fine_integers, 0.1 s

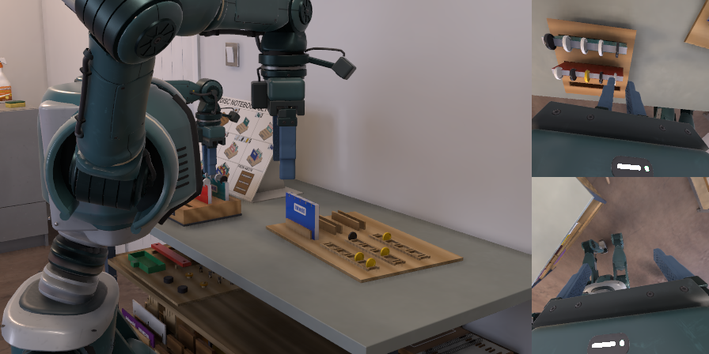R 289 -200 338, 0 0 -100, 0 -100 0, 110. L 168 635 139, -1 1 -100, 41 -91 -1, 20. Base. Camera 203 -1163 546, 6 97 -23, 100 -6 0
28941,-20034,33822,-31400,20,-10,11000,16781,63528,13883,-30630,-6542,74,2048,0,0,0

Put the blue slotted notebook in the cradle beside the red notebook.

28978,-20015,33841,-31401,15,-15,11000,19091,62086,14883,-31129,-4128,99,2048,1,-3,-3
